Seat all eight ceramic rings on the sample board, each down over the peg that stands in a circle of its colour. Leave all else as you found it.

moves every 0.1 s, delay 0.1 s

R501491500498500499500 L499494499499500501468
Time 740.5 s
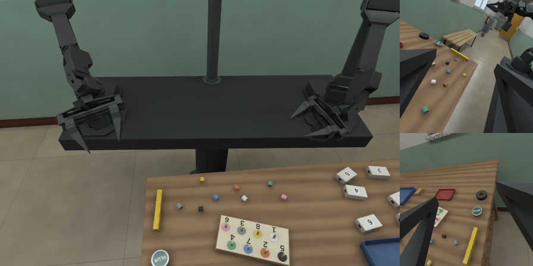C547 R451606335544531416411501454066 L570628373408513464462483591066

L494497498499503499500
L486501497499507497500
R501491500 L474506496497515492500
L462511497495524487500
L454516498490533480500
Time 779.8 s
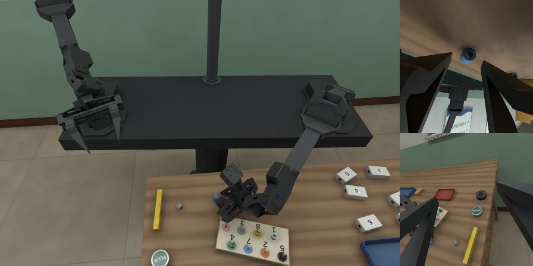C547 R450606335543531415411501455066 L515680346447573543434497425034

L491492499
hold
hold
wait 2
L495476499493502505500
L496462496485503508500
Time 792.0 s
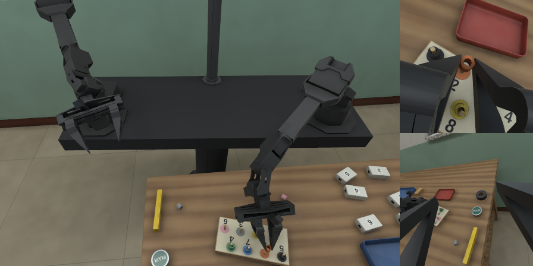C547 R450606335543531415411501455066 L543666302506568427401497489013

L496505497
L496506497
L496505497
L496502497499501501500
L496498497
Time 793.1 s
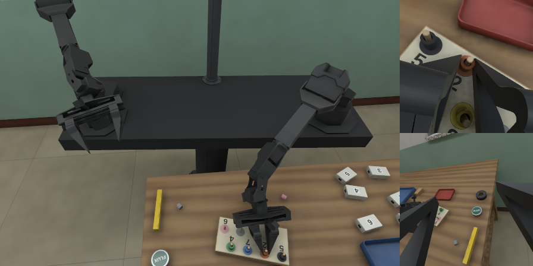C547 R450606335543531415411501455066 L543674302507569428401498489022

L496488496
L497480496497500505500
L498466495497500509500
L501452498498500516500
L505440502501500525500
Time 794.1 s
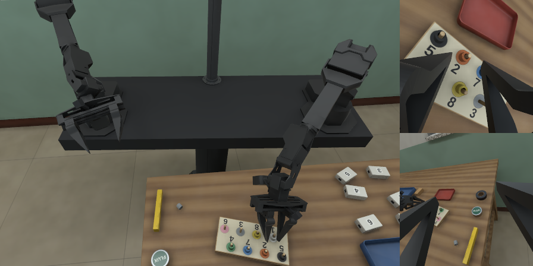C547 R450606335543531415411501455066 L547662308478575438408463488033

L527481526523492530500
L529488530529491529500
L531493535536490528500
L532497538541490526500
L530499540545491521500
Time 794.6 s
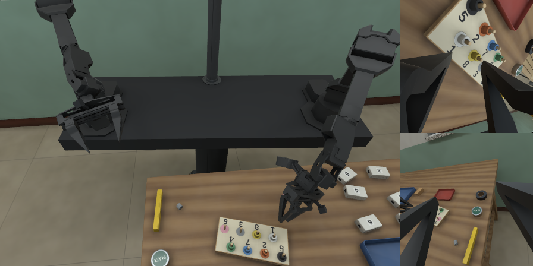C547 R450606335543531415411501455066 L559663320454581464427442464033

L528502541547492515500
L525507540547494509500
L521514535545496502500
L515515527539497498500
L507516519532499495500
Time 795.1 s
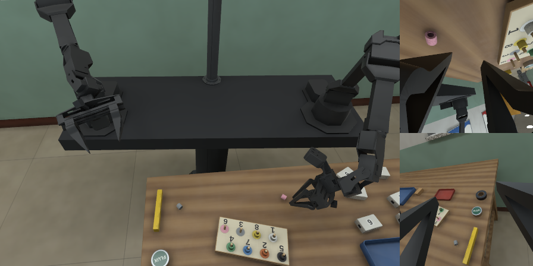C547 R450606335543531415411501455066 L571668337441580512443469424033

L500514512524500494500
L496510506515501495500
L495505501508501497500
L494499499
hold
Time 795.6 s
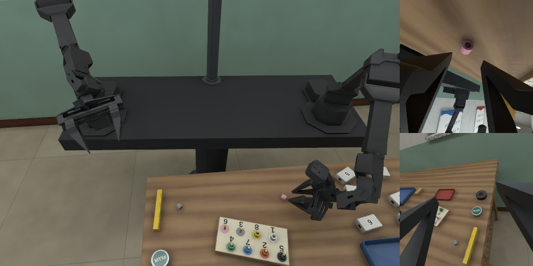C547 R450606335544531415411501455066 L573676344447575539443502418033

hold
L493499500499501501500
L491505505499502501500
L489509507499503501500
L489510507
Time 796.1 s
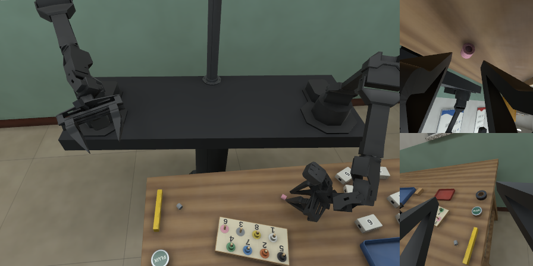C547 R450606335543531415411501455066 L572678345448575540442503419033

L490508505499502501500
L492504501
hold
hold
L496496498
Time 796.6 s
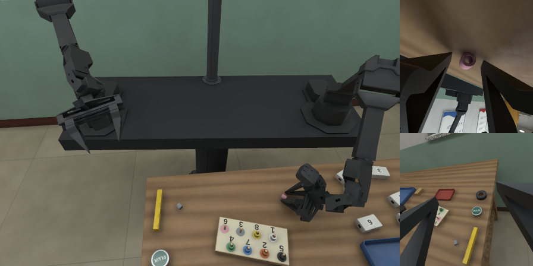C547 R450606335543531415411501455066 L570682346449575541440503420033

L496495498498501501466
hold
L496495498
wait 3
L496481496492502502500
L494467494484505503500
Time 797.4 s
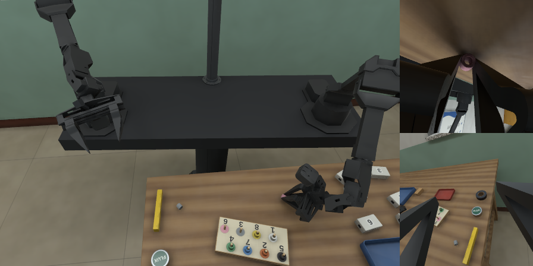C547 R450606335543531415411501455066 L570682346449575541440503420014

L483450485472509503500
L469439475460514503500
L452443469450523499500
L439451466444531495500
L430460463442540492500
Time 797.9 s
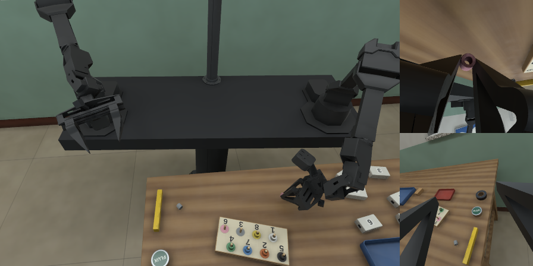C547 R450606335543531415411501455066 L565671341452585521430478432014

L425465462442545492500
L425470462443546493500
L427479463443544494500
L431483466444539494500
L434483471446533494500
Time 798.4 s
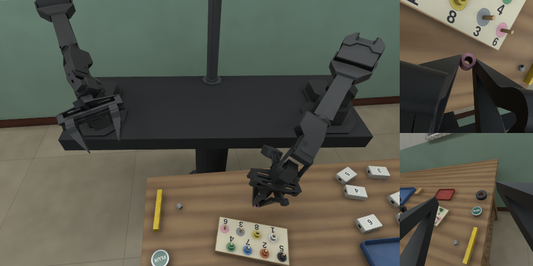C547 R450606335544531415411501455066 L538663329462590478407463508014

L441486477452525493500
L450489484461519493500
L465496491472514493500
L479500496482510495500
L489498497489506497500
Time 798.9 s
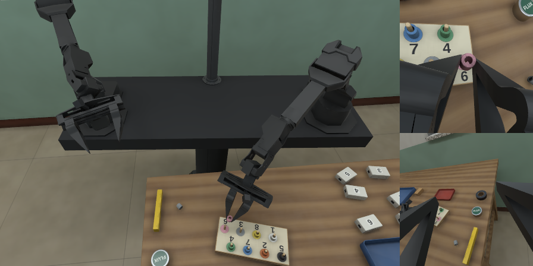C547 R450606335544531415411501455066 L519665322458572444415492552014

hold
L496492499
hold
hold
L495495499
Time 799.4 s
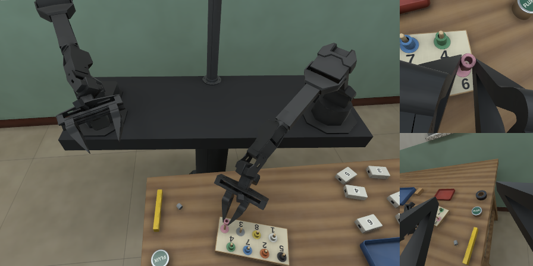C547 R450606335543531415411501455066 L517666321459568440418500557014

L494498497498500503500
L494500497
L494500497
L494501497498501502500
L495504498
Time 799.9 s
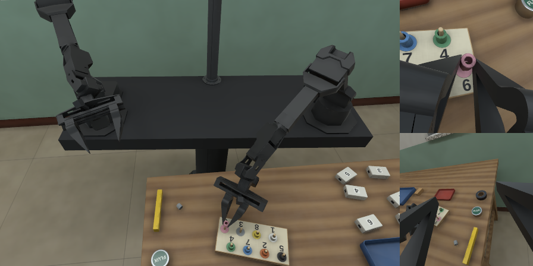C547 R450606335543531415411501455066 L517669320458568440417499556014

L495505498
L495503498499501502500
L495500498
L496497498
L496493497
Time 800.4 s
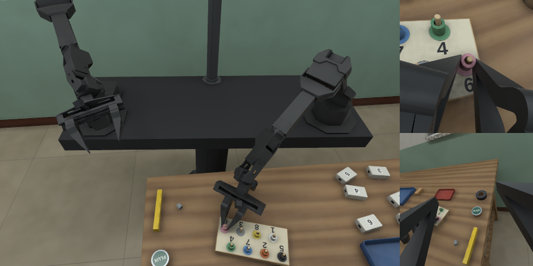C547 R450606335543531415411501455066 L517674321458568440418499557014

hold
hold
hold
R504501500502499494468 L496490497498500502512
R508511500506499488500 L497487497
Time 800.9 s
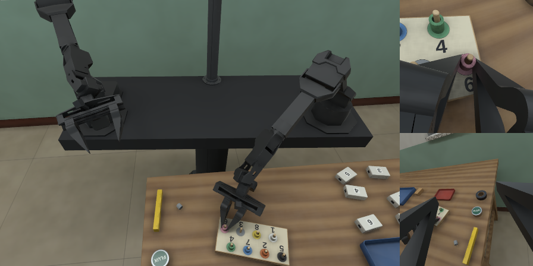C547 R450606335544531415411501455066 L517675321458568440418499557014

R516524503514500478500 L498473497
R521532505522502470500 L501456500497500503500
R526536506531506461500 L506439506
R531538507537509455500 L513425514496500504508
R533539507540512454500 L522425525
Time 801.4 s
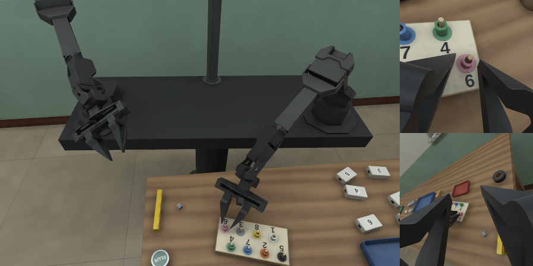C547 R457617337552535422418545465034 L518669322458569440418500557033

R532538507542515454500 L530432536
R531538505543519455500 L537442543498501503500
R531538504543522457500 L541450547
R531538503543524460500 L544456548
R531537503542526461500 L545460548
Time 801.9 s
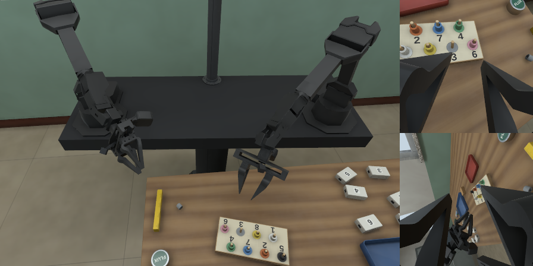C547 R468635339558544431461589524034 L533651336458568440418500557034

R531535501541529463500 L544464546498501503500
R531536501541531464500 L540467543
R531537501540533465500 L535472537499501502500
R529538501540534467500 L528476531
R527536499537534469500 L520481523
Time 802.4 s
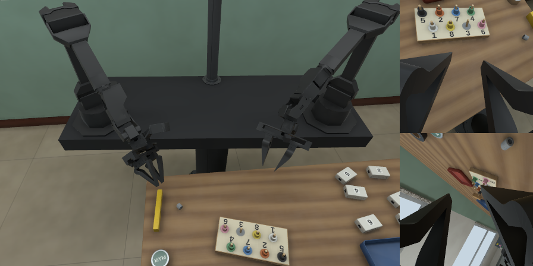C547 R478653340554556437524562575034 L550642352458568440418499557034

R524533497533533472500 L513484517
R519528495527529476500 L507487510
R516522494522525481500
R512514494515518486500
R511507494509511491500
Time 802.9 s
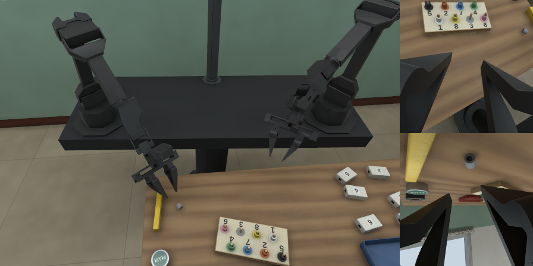C547 R484668340548565441569513571034 L555640357458568440418499557034

hold
hold
R507493496499501497500
hold
hold
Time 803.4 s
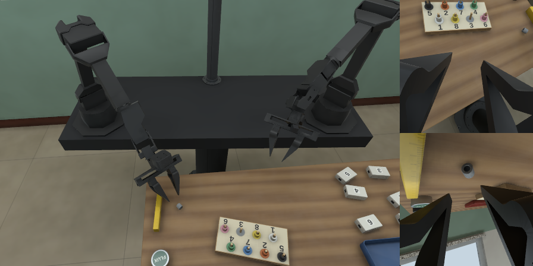C547 R485671340547567442574505567034 L555640357458568440418499557034

R509495494498499498500
R512499492
R514505490497498499500
R515508489
R514508490498498498500
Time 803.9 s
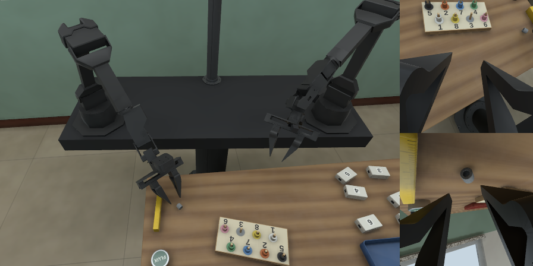C547 R487674338547567443574506567034 L555640357458568440418499557034

R513506491
R511503493498498498500
R509499493
R507496494
hold
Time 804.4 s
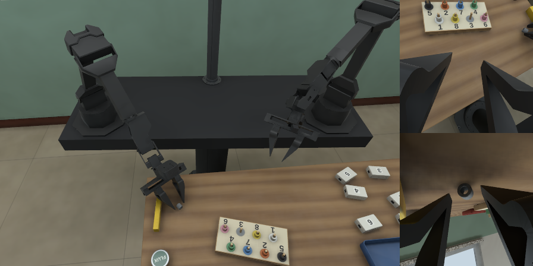C547 R489679337548567444572506569034 L555640357458568440418499557034

hold
hold
R506491495498500498466
hold
hold
hold
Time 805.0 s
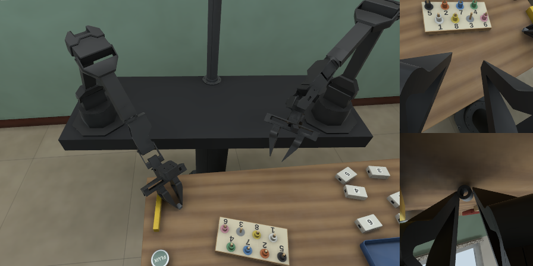C547 R489680337548567444572506569014 L555640357458568440418499557034

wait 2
R506483497500504494500
R507473498502509489500
R512460496506517479500
R518448493509524470500
R524450491514532461500
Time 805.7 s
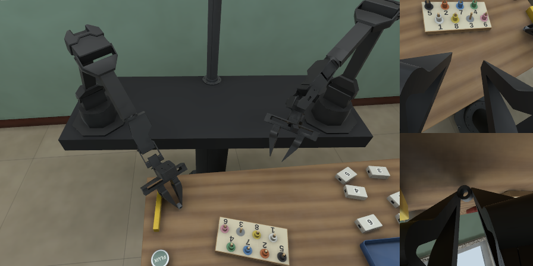C547 R490677337548566442578497562014 L555640357458568440418499557034

R530456487519537454500
R538461484523541450500
R542466483526541448500
R544474483528541449500
R544478483530540449500
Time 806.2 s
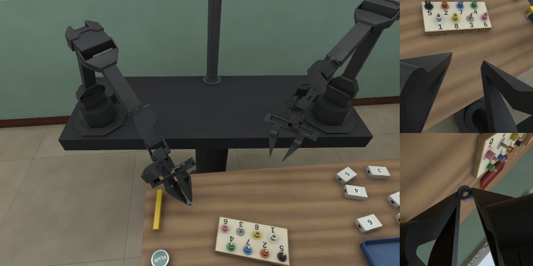C547 R499665333551555434578438509014 L555640357458568440418499557034

R545478483532540449500
R545479483534540450500
R543481483534539453500
R542482484534539456500
R541484484534539458500
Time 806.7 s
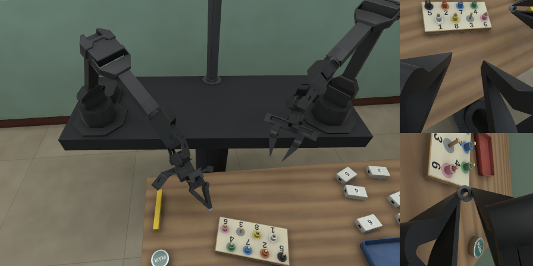C547 R514661326547553430512417446014 L555640357458568440418499557034

R541486485535539460500
R540488486535540461500
R538490487535541463500
R535492489532539467500
R530495492528533473500
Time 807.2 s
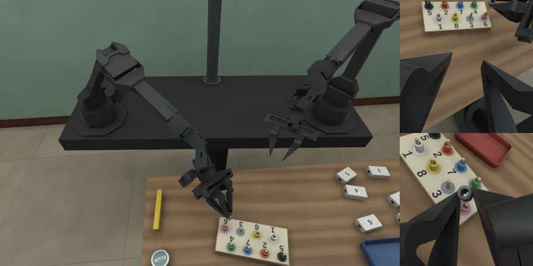C547 R527661319538564433441461430014 L555640357458568440418499557034

R523496494521526479500
R515495497514518485500
R510493497507511490500
hold
hold
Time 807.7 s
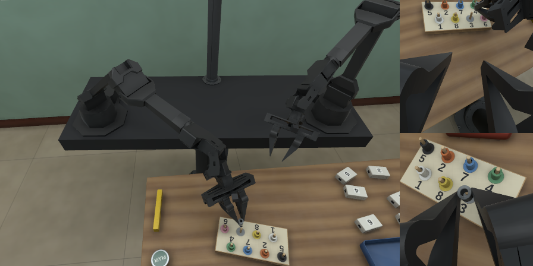C547 R533664317532574440413497450014 L555640357458568440418499557034

hold
hold
R505488496497500497500
R506491494495499497500
R506492493
R505493494495499497500
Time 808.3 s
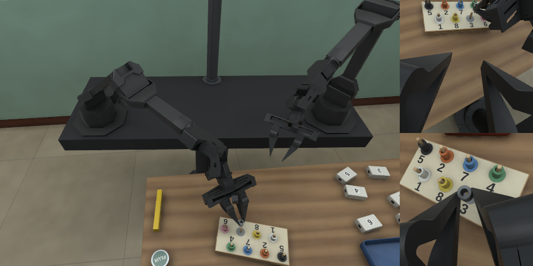C547 R534665317532573440413499452014 L555640357458568440418499557034

hold
R503490497497500498500
hold
hold
R502494499
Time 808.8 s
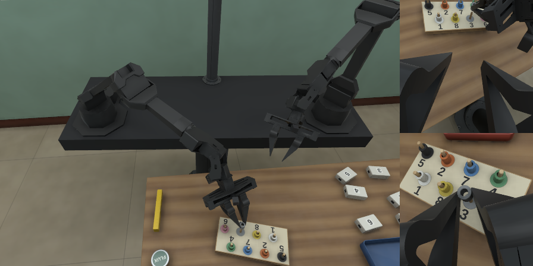C547 R534666315533571438413498451014 L555640357458568440418499557034

R502497499499500499500
R502501499
R503502499
R503503499499500499500
R504505499
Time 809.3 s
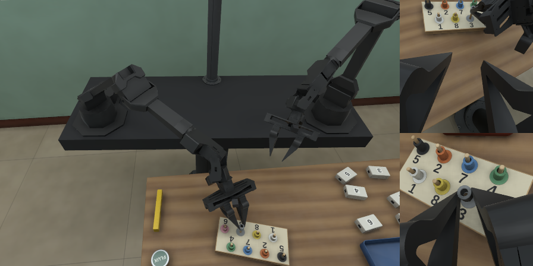C547 R534669315533571438413497451014 L555640357458568440418499557034

R504506499
R504504498
R505499498
R505495497
R505492497
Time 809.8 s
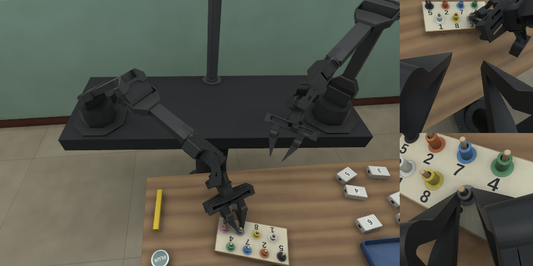C547 R534675315532572438413497451014 L555640357458568440418499557034

hold
R504492498
hold
R504492498499500498512
hold
hold
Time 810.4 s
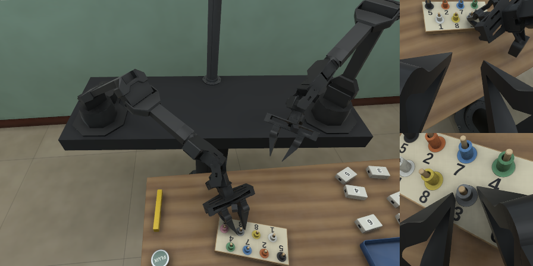C547 R534676315532572438413497451026 L555640357458568440418499557034

R504489498
R504486498
R502469499498500497500
R500448501
R492428508497500497500
R485410517496499496508
R473409529
R463418539
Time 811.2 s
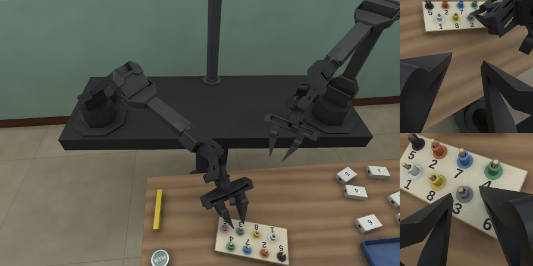C547 R531666317531573439413496452034 L555640357458568440418499557034

R457430544
R456439543
R461449538
R468458532
R477466524
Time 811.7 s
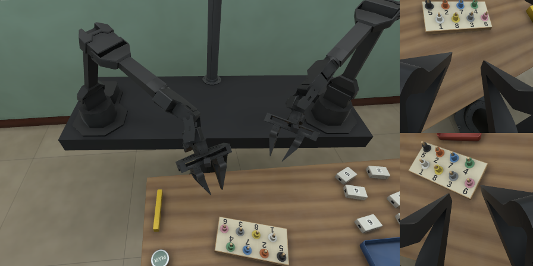C547 R514646332532572438413496451034 L555640357458568440418499557034

R485473518
R492477511
hold
hold
hold
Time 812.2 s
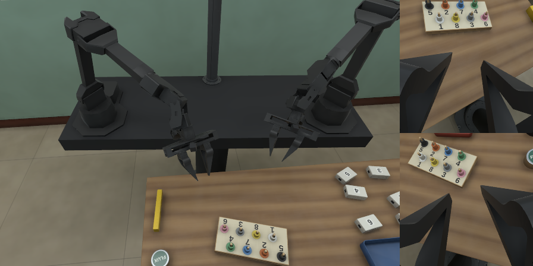C547 R507641339532572438413496451034 L555640357458568440418499557034

hold
hold
hold
hold
hold
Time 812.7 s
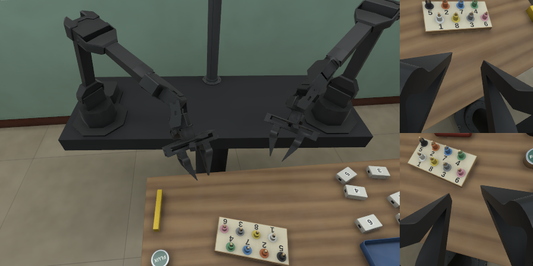C547 R507641339532572438413496451034 L555640357458568440418499557034

hold
hold
hold
hold
hold
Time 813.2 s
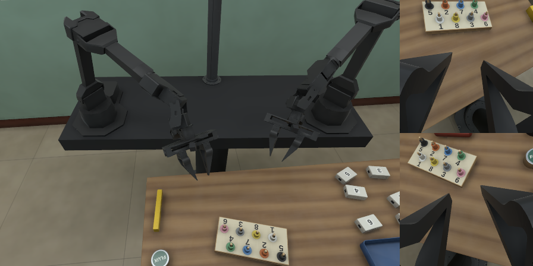C547 R507641339532572438413496451034 L555640357458568440418499557034

done
